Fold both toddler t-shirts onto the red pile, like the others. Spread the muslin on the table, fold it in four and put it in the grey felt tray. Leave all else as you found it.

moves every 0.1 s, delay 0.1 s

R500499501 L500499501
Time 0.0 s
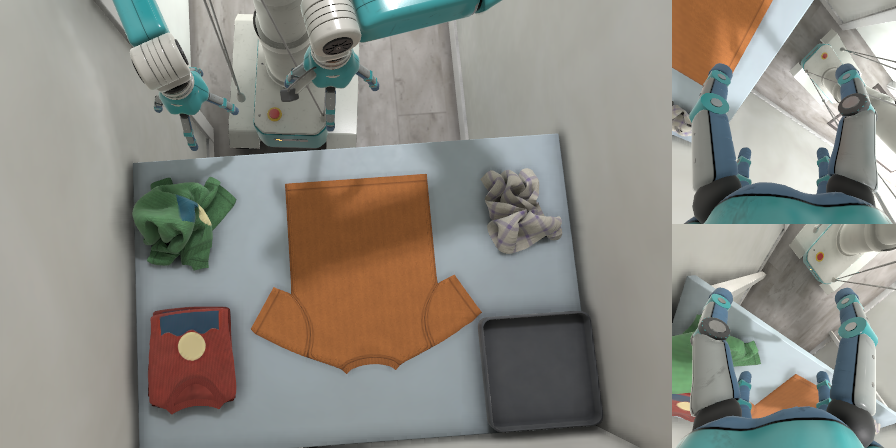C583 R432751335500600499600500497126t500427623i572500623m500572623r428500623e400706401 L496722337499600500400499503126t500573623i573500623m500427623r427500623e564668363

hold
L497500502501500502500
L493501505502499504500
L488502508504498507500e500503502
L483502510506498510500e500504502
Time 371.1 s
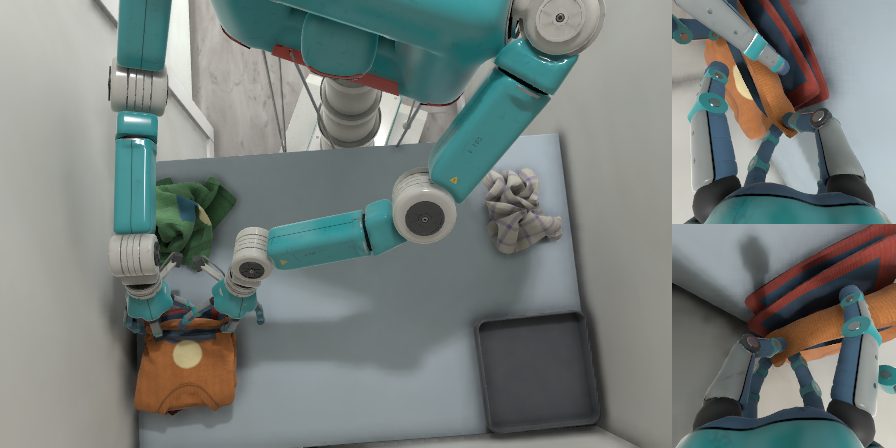C583 R414766232494581442535448422001t500495619i576500622m500510624r475500624e413725336 L444766235462574445472548583000t500507619i576500622m500494623r425500622e532707283

hold
hold
hold
hold
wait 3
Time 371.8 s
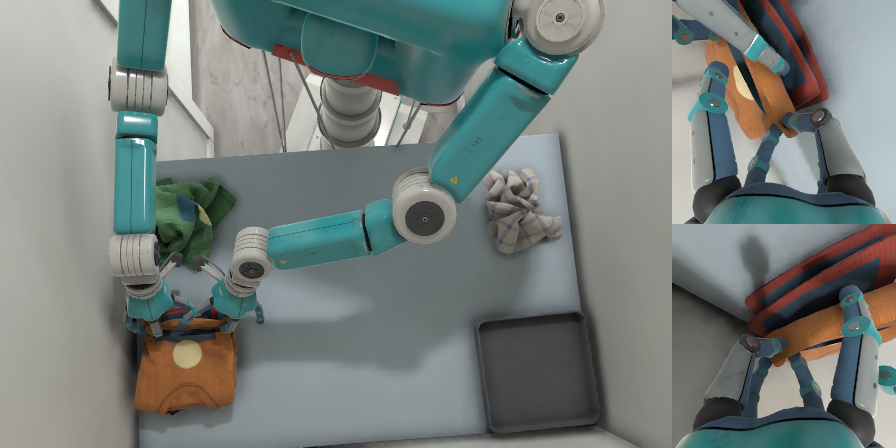C583 R414766232494581442535448422001t500495619i576500622m500510624r475500624e413725336 L444766235462574445472548583000t500507619i576500622m500494623r425500622e532707283

hold
hold
hold
hold
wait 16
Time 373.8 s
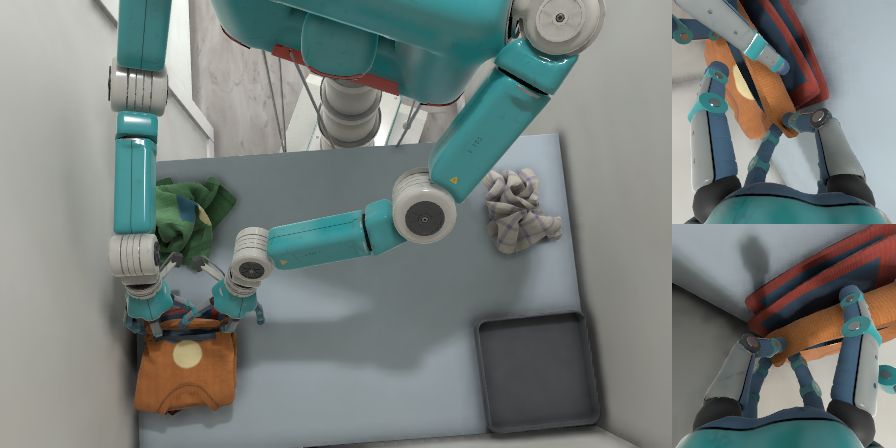C583 R414766232494581442535448422001t500495619i576500622m500510624r475500624e413725336 L444766235462574445472548583000t500507619i576500622m500494623r425500622e532707283

hold
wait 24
Rt500522482m500460459
Rt500496500m500485489
Rt500483504m500509500
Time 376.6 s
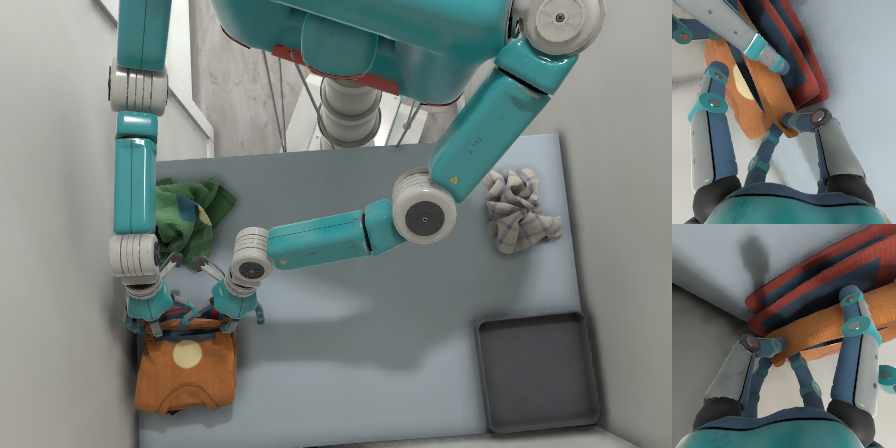C583 R414766232494581442535448422002t500494620i576500622m500509624r475500624e413725336 L444766235462574445472548583000t500507619i576500622m500494623r425500622e532707283

hold
Rm500509500
Rm500509501
Rm500506500
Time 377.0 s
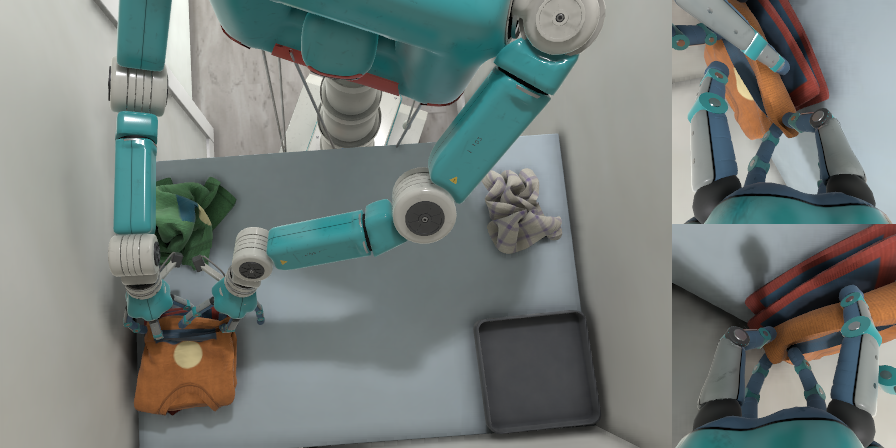C583 R414766233494582442535448422025t500479623i576500622m500517623r476500623e413724336 L444766235462574445472548583000t500507619i576500622m500494623r425500622e532707283

hold
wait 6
Lt500478482i502500499m500538458r498500499
Lt500489493i510500495m500523480r490500495
Lt500505502i516500490m500499496r484500490
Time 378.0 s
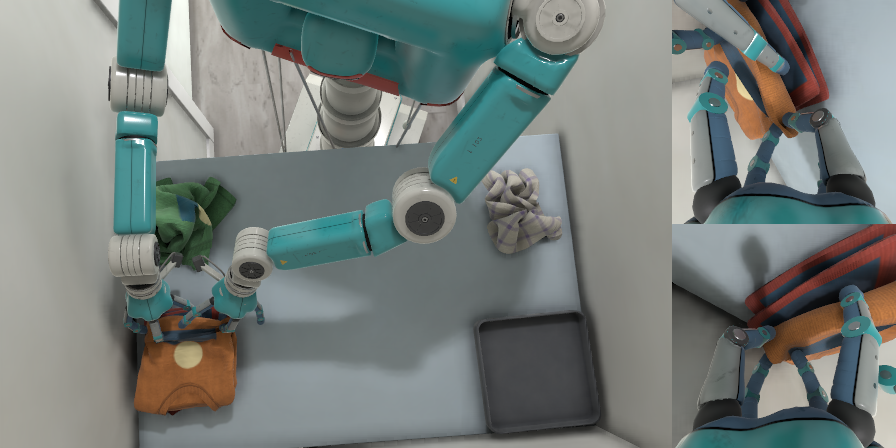C583 R414766233494582442535448422030t500478623i576500622m500521623r476500623e413724336 L444766235462574445472548583000t500507619i578500621m500494623r422500621e532707283

Lt500511504i515500490m500489500r485500490
Lt500513505i513500490m500488500r489500492
Lt500510503m500487501r493500495
Lt500503501m500494501
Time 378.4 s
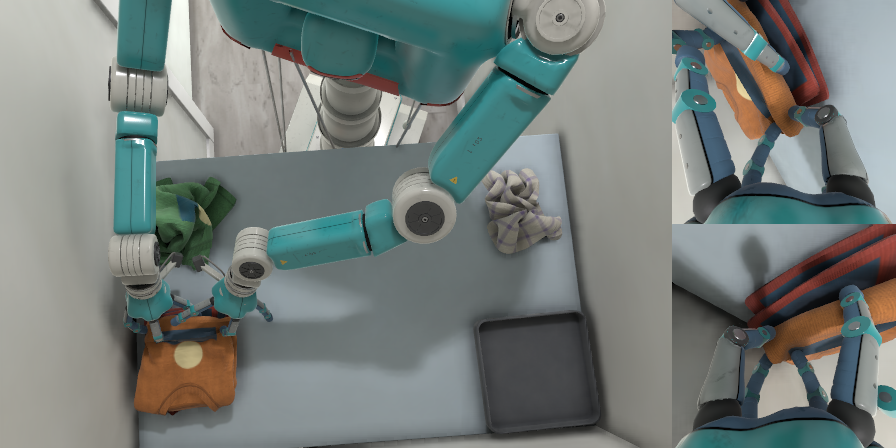C583 R414766233494582442535448422030t500478623i576500622m500521623r476500623e413724336 L444766235462574445471548583023t500519624i594500610m500483623r407500611e532707283

Lt500499500m500499501r497500498
Lt500497499m500501500
Lt500492497i498500502m500508497r501500501
Lt500489495i496500504m500514493r504500503
Lt500492497i495500504m500510496r506500505
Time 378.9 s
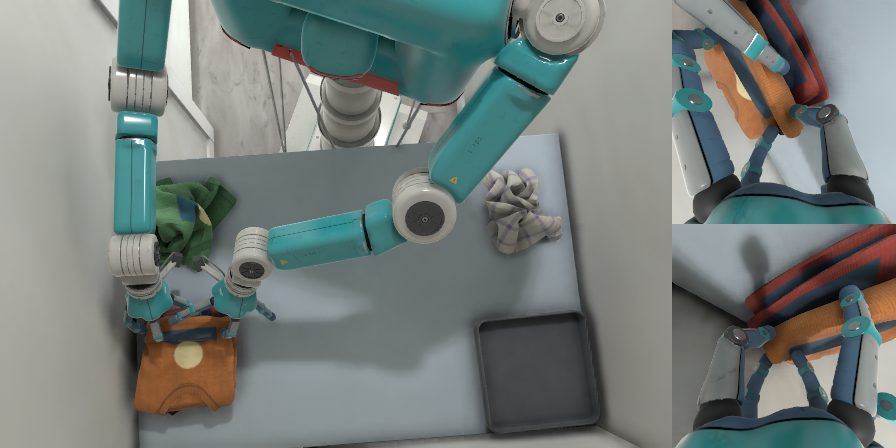C583 R414766233494582442535448422030t500478623i576500622m500521623r476500623e413724336 L444766235462574445471548583017t500515622i595500609m500484622r404500609e532707283

Lt500498499i495500504m500504499r505500504
Lt500501501i495500504m500498501r505500504
Lt500501501i495500504m500498501r505500503
Lt500501501i496500503m500497502r503500502
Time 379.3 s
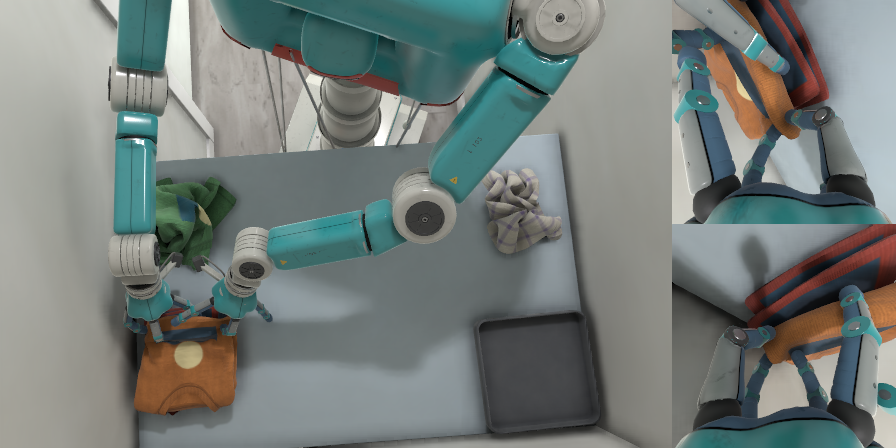C583 R414766233494582442535448422030t500478623i576500622m500521623r476500623e413724336 L444766235462574445471548583009t500511621i590500614m500489620r411500614e532707283

Lt500501501i499500500m500497502r501500500
Lt500501501i502500498r498500499
Lr497500498
Li503500498r497500498
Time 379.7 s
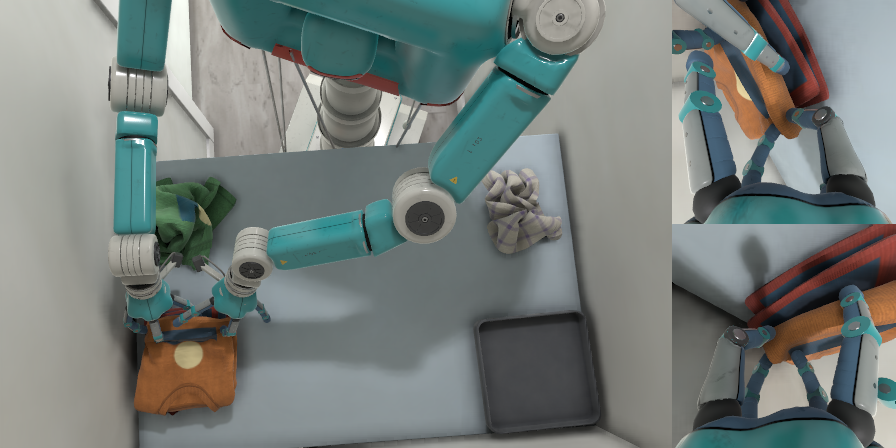C583 R414766233494582442535448422030t500478623i576500622m500521623r476500623e413724336 L444766235462574445471548583013t500513622i588500615m500486622r412500615e532707283

Li503500498r497500498
Li503500498r497500498
hold
Li502500499r497500498
Lm500499500
Li501500499
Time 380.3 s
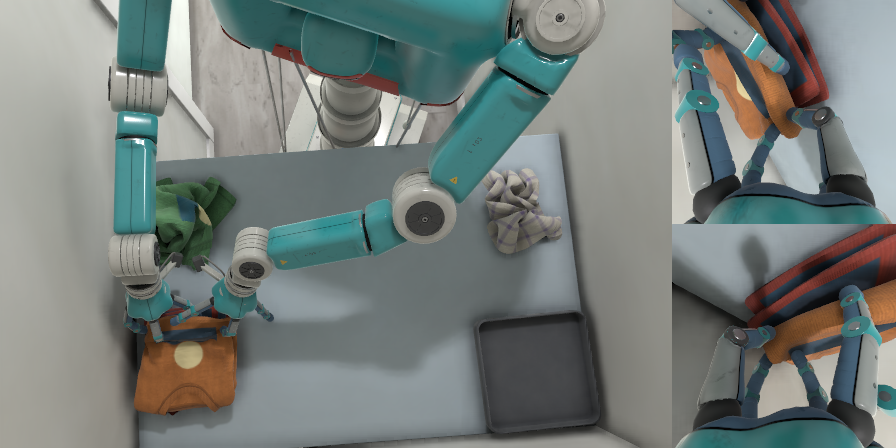C583 R414766233494582442535448422030t500478623i576500622m500521623r476500623e413724336 L444766235462574445471548583014t500513622i593500611m500486622r407500612e532707283

Li501500499
Lr498500498
Lm500499501
hold
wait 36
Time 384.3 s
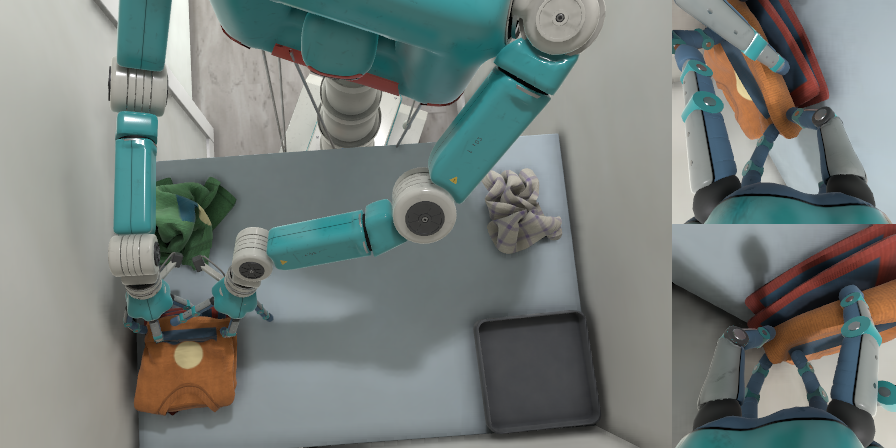C583 R414766233494582442535448422030t500478623i576500622m500521623r476500623e413724336 L444766235462574445471548583015t500513622i592500612m500484623r408500612e532707283

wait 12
R501498503501500500500 L500497503502500500500t500501501i503500497r498500498
R501497506503500501500 L500496506504500500500t500504501m500497500
R501495509506500501500 L500495509507500500500t500509500m500494500
R501494511509499500500 L501495511509499499500t500510500i502500498m500492500r495500496
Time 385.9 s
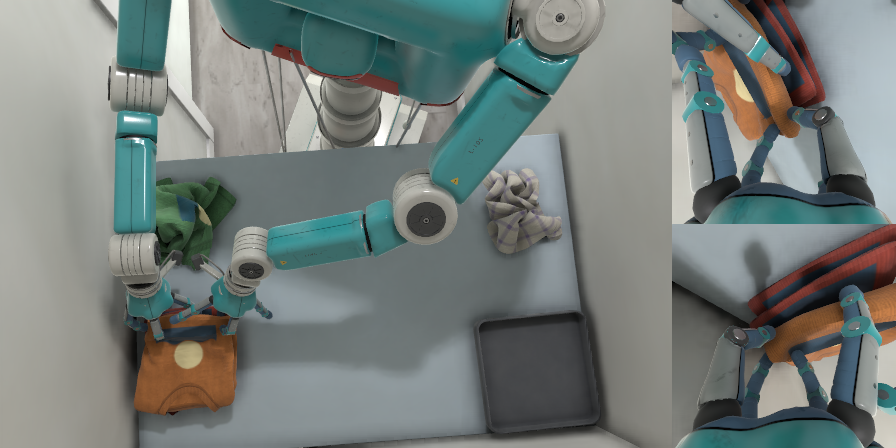C583 R414765235493584446535452420030t500478623i576500622m500521623r476500623e413724336 L444765237462577449472542586021t500517623i592500612m500482623r409500613e533707282

R501494513509499500500 L500495513509499499500i502500498
R500495516508500500500 L500494515508499499500i502500498
R500495516508500500500 L501494516507499499500i502500498
R500496510 L501496511505499499500
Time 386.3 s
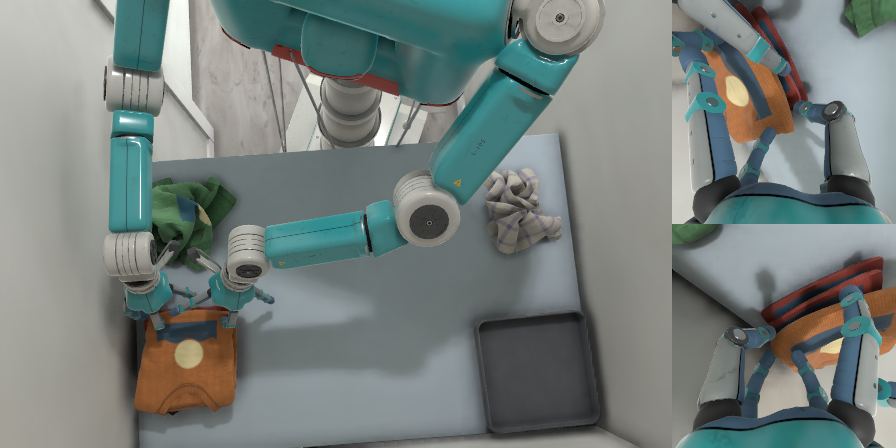C583 R414764241494590458536462414030t500478623i576500622m500522623r476500623e412724336 L444763243464584459471532590034t500524623i590500614m500476623r404500609e533706281

Li504500497
hold
Li504500497
Li503500497
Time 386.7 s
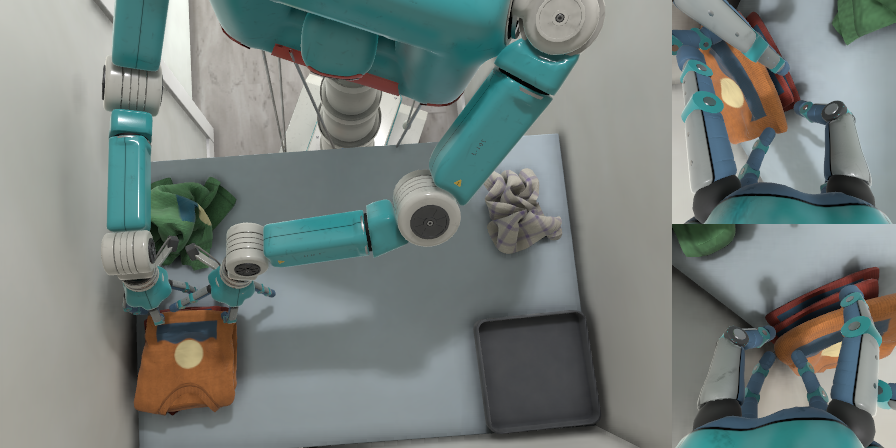C583 R414763242493591459536463414030t500478623i576500622m500522623r476500623e411723336 L444763244465585460471530591035t500524623i593500611m500476623r404500609e533706281

R501494502 L502494502i503500497
R502488503499500500500 L503489502499500499500i503500497
R504480505498500500500 L506481502497499498500i502500498
R505472507498500499500 L509473503496499498500
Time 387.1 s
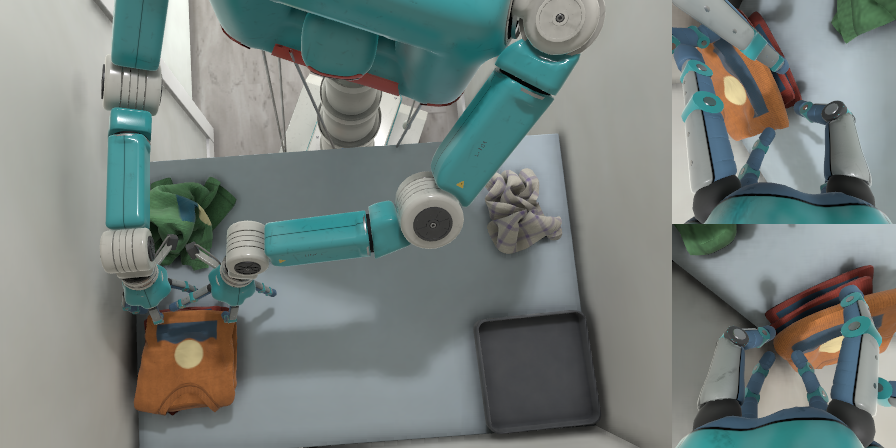C583 R414760242493590458536463414030t500478623i576500622m500522623r476500623e411724336 L445760245465585459471532590035t500524623i593500611m500476623r404500609e534706281

R507470509497500499500 L512470503496499498500
R509473509497500499500 L515472503496499497500i502500498
R510479510497501497500 L518477502494501496500i504500496
R510485510497503495500 L520483500492503496500e518495488
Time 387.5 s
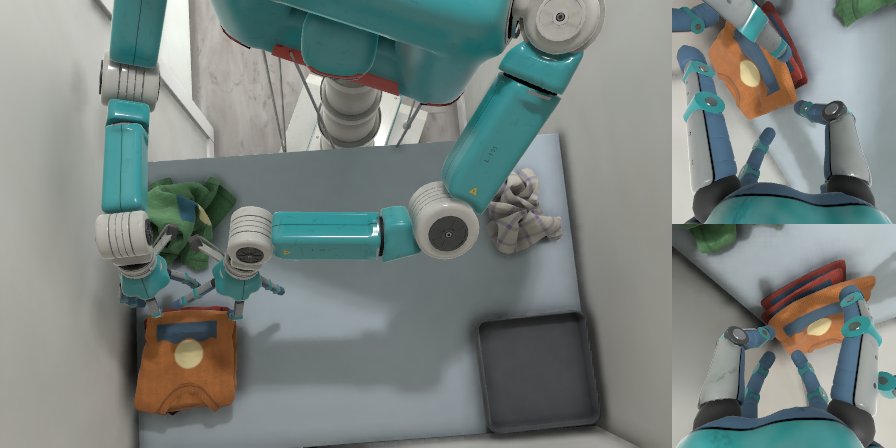C583 R418748246496588454534458416030t500478623i576500622m500522623r476500623e410725339 L452748245470582452472540587035t500524623i591500613m500476623r404500609e540704275

R511490510497505494500 L522487499492504496500
R512491510497505494500 L523488497492505495500
R513492511497505494500 L526489494491505495500
R514492511497505494500 L527489492491504495500
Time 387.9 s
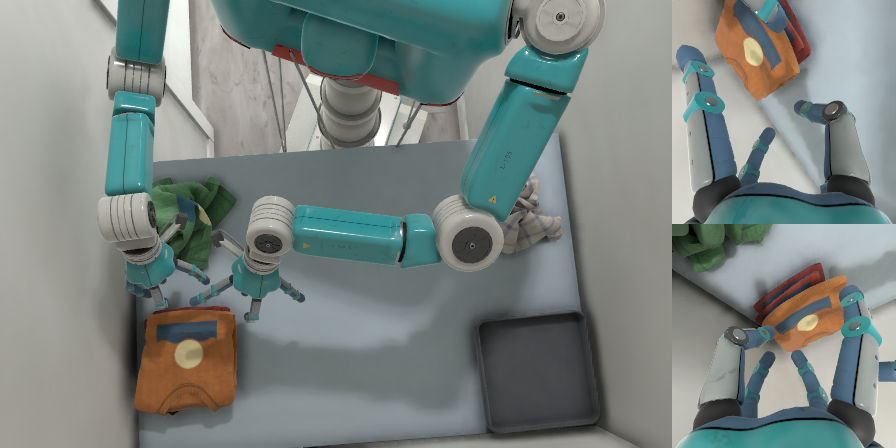C583 R422745250500587450525452416030t500478623i576500622m500522623r476500623e411728342 L460743244471578445480551584035t500524623i592500612m500476623r404500609e547703272

R515493511497505494500 L529490490492504495500
R515494511497505493500 L531491488492505495500e529492489
R516495511497505493500 L533492486491505496500e533491490
R517495511497505494500 L535493484491505496500e534491492
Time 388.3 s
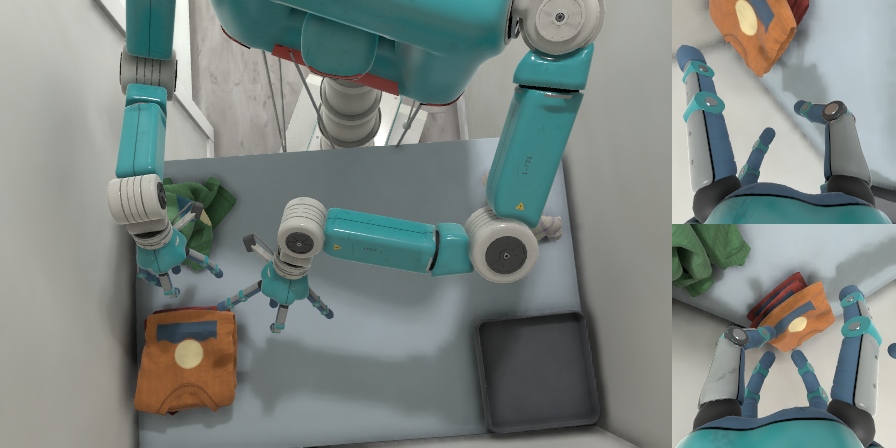C583 R430742255505584446512446417030t500478623i576500622m500522623r476500623e417732347 L475739238472572436491564576035t500524623i592500612m500476623r404500609e562699266

R518496512496505494500 L537495483492504495500e536492494
R518497512497505494500 L539495481492504495500e537491496
R518497511497504494500 L538496481492504496500e537491498
R517497510497504495500 L536497481493504496500e535491500
